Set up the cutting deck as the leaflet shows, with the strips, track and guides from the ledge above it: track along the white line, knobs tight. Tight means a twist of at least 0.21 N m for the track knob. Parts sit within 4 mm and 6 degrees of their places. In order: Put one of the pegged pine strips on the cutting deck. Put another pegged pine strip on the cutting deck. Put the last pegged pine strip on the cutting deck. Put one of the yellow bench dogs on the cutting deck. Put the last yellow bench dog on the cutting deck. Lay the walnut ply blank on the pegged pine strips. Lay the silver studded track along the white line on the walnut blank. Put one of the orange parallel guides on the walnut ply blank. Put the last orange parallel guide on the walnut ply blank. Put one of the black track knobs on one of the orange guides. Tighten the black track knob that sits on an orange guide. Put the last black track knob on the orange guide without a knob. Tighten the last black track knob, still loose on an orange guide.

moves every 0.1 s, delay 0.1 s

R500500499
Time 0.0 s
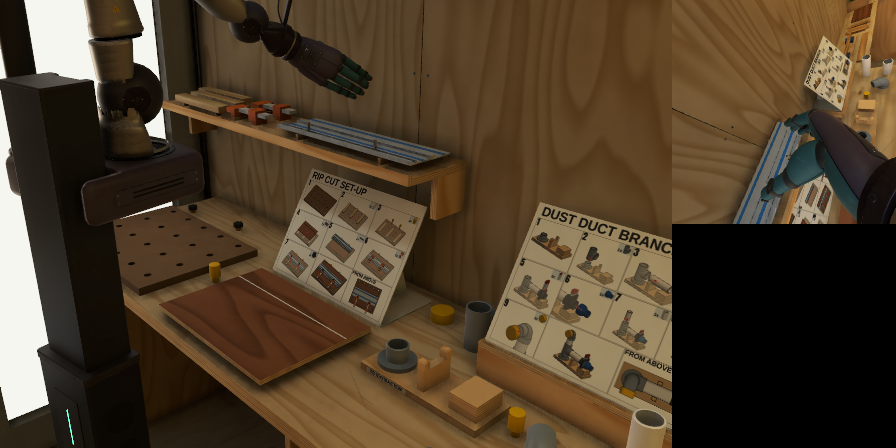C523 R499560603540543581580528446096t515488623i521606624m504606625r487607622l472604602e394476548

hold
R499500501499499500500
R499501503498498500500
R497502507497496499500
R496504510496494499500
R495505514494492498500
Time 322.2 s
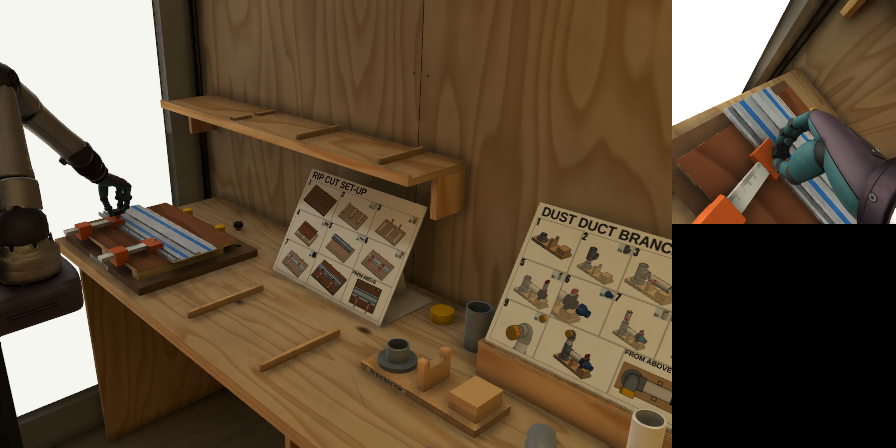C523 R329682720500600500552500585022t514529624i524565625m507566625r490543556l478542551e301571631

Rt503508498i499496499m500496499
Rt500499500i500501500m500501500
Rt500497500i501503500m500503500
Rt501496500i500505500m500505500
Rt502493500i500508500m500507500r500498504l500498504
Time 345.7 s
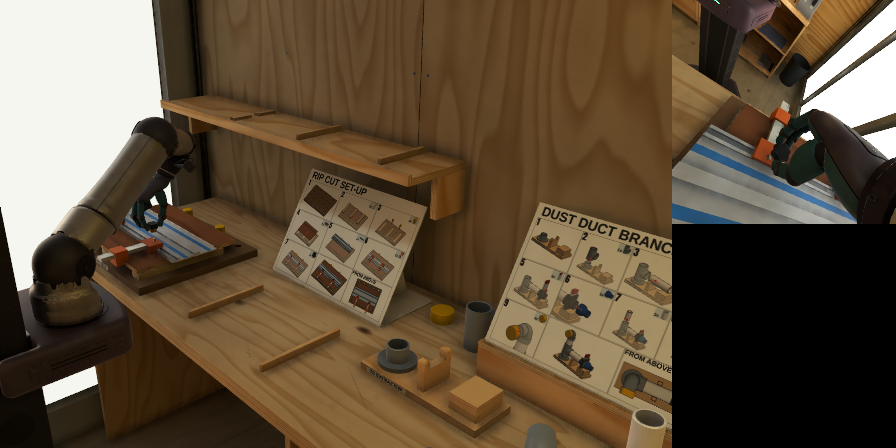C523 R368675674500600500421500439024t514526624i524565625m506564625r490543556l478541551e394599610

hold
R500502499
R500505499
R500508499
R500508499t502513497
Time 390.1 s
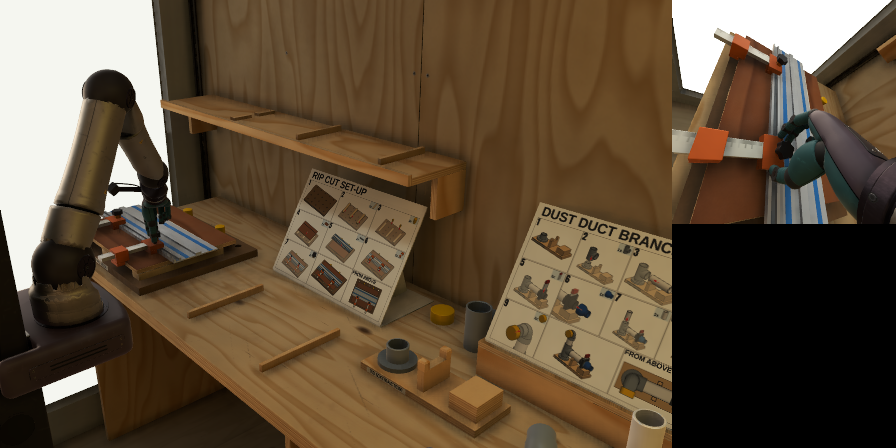C523 R369683673502600498463503593044t515517624i524576625m506576626r490540566l479539560e380569586

R503496502501428502500e552541525
R503497501501425502500e539547533
R504498501500424502500
R503499500500423502500t500501500i500499500m500498500
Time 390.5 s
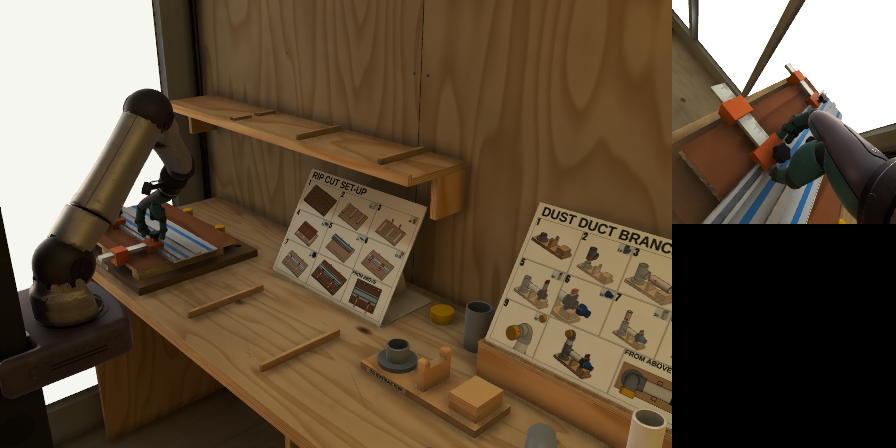C523 R369682675501600500405501531044t515517624i524576625m506576626r490540566l479539560e399584594

R502499500499423501500t500504500i500498500
R500500498499424501500r500500498l500500498
R499500498499438500500m500498500r501500500l500500499
R499500497499460500500t500499500m500501500r500500501l500500501
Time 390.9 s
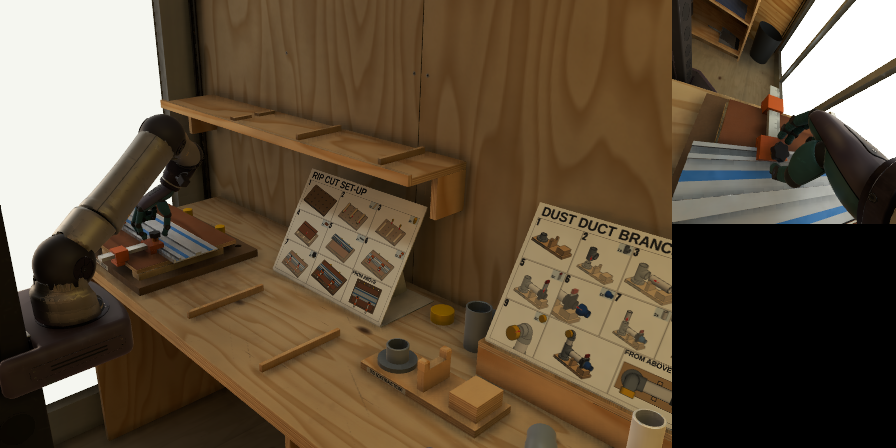C523 R369682675500600501412500453038t515521624i524574625m506574626r490540565l479539558e398600608

Rm500501500l500500501
hold
hold
hold
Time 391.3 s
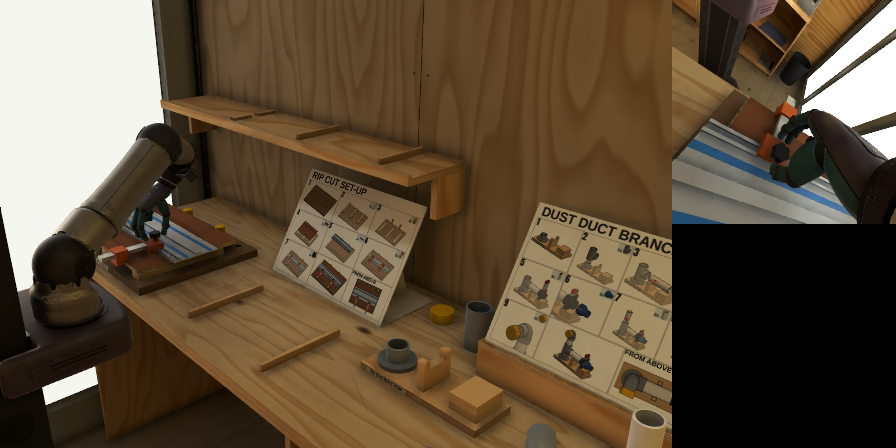C523 R369682675500600500421500439040t515519624i524574625m506575626r490540566l478539559e396603611

R500499499
R501498500
Rt500505500i500495500m500494500
R501498500
Rt500505500i500495500m500494500
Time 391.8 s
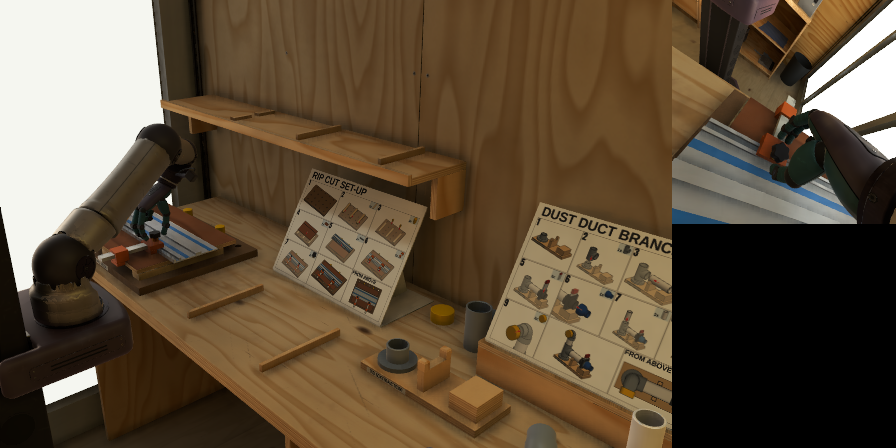C523 R369682675500600500421500439039t515520624i524573625m506574626r490540566l478539559e395603612

Rt500504500i500495500m500494500
Rt500504500i500495500m500494500
Rt500504500i500495500m500494500
R500499499500503500500t500501500i499499500m500498499
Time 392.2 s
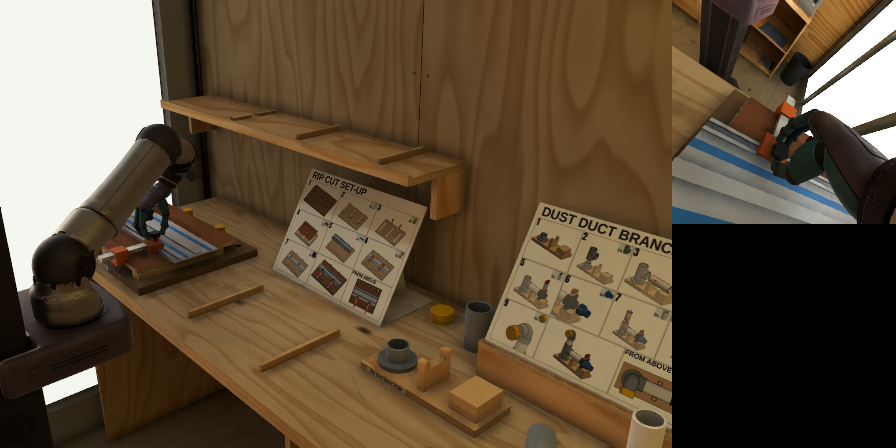C523 R369682675500600500421500439026t515525625i524567626m506566626r490540566l478539559e395603612

R501499499500516500500t500504499i499498499m500498498r500500498l501500499
R501499499500532500500i499499499r500500497l501500498
R501499498500544500500m500498499l500500497e515471474
R500498498500551500500t501503499r500501498
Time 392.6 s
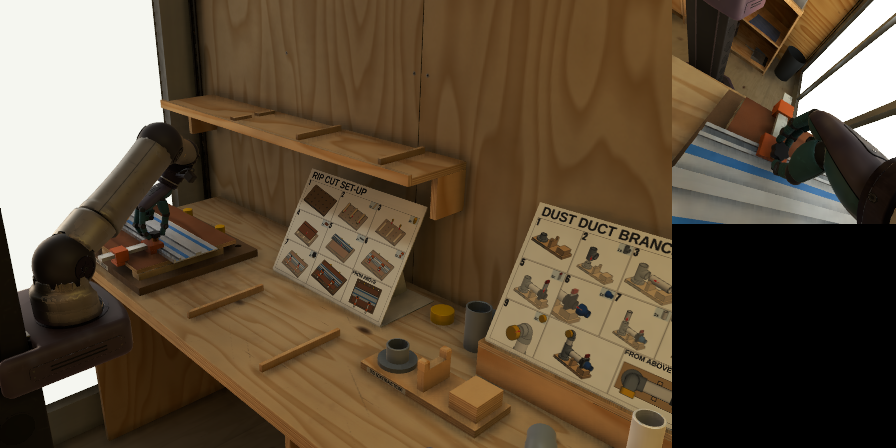C523 R369682675500600499414500450025t515526624i524567625m507566625r490540565l479539559e397601610

R500498498500553500500
R500498498500554500500
R500498498501553500500
R500498498501553500500
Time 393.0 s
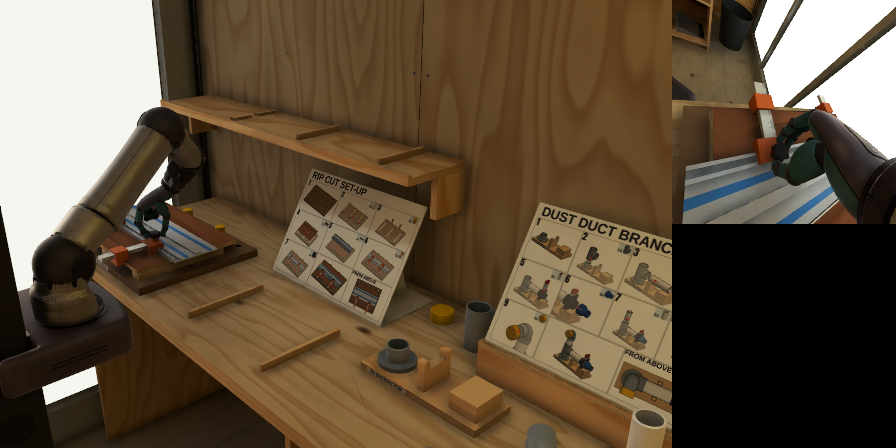C523 R369682675501600499400501503025t514525624i524567625m507566625r490541563l478539556e400590600

R501498497501554500500r500500499l501501499
R500499497501554500500
R500499497501554500500
R500499498501553500500
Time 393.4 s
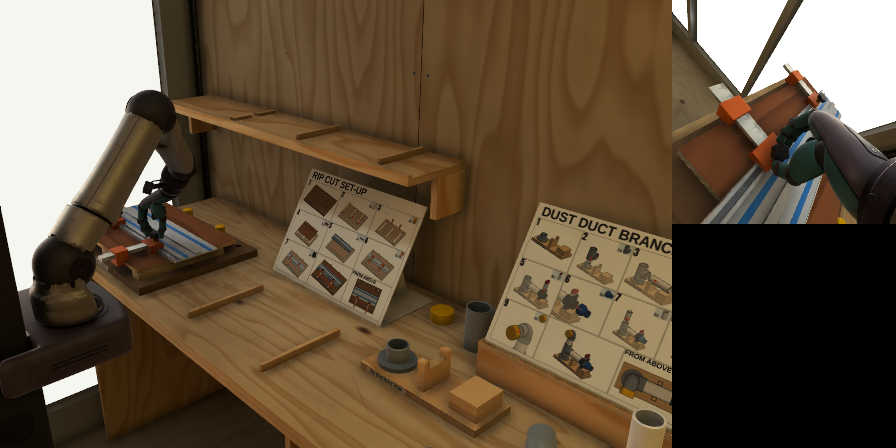C523 R369682675500600499418501557026t514525624i523566625m507566625r490541562l479540556e398579590

R500499498500553500500
R500499498500553500500
R500499497500549500500
R500499497501544499500
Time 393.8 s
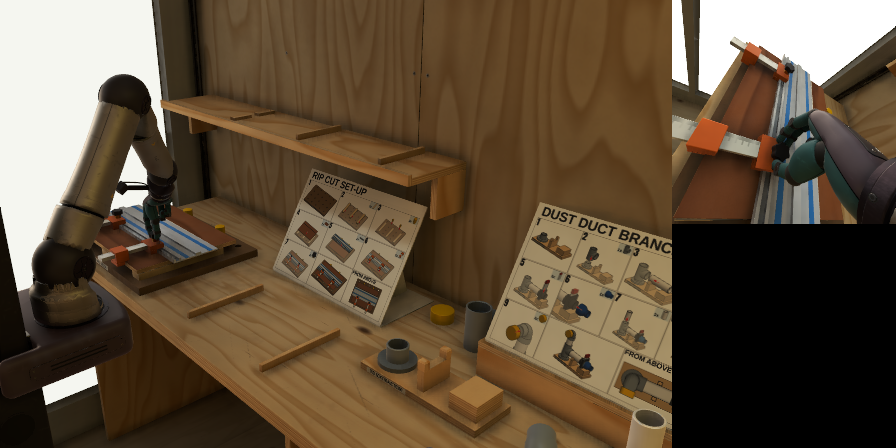C523 R369682675500600499462501593025t514526624i523567625m507566625r490541562l479540556e385571586

R500499498501539499500e424493500
R499499498501537499500
R499499498500536499500e416507501
R499500498500537499500
